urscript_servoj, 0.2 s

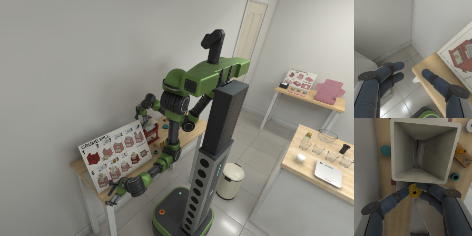R joints -47 19 110 -23 -94 -152, 458 119 172, 0 0 -100, -98 -17 0, 13, tips 0 -15 143, 12 13 145, -12 17 145. L joints 101 -11 113 56 -107 41, 170 592 46, 41 50 -77, 78 -63 0, 32, tips 0 25 145, 12 -24 146, -12 -24 147. Torso joints 712. Base. Camera -421 886 981, 49 -69 -53, -76 -64 11
servoj([-0.8157, 0.3276, 1.9186, -0.3952, -1.6432, -2.6508]) # right
rq_move(228) # right
set_thumb([0.000, -0.015, 0.143]) # right
set_index([0.012, 0.013, 0.145]) # right
set_middle([-0.012, 0.017, 0.145]) # right
servoj([1.7553, -0.1885, 1.9809, 0.9783, -1.8721, 0.7129]) # left
rq_move(190) # left
set_thumb([0.000, 0.025, 0.145]) # left
set_index([0.012, -0.024, 0.146]) # left
set_middle([-0.012, -0.024, 0.147]) # left
set_torso([0.712])
set_base([0.000, 0.000, 0.0000])

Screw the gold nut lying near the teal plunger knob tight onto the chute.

servoj([-0.8408, 0.3536, 1.8791, -0.5270, -1.7177, -2.4736]) # right
rq_move(255) # right
set_thumb([0.000, 0.011, 0.128]) # right
set_index([0.012, -0.006, 0.136]) # right
set_middle([-0.012, -0.007, 0.134]) # right
servoj([1.7548, -0.1875, 1.9792, 0.9781, -1.8716, 0.7129]) # left
set_index([0.012, -0.025, 0.146]) # left
set_base([0.000, 0.000, -0.0003])
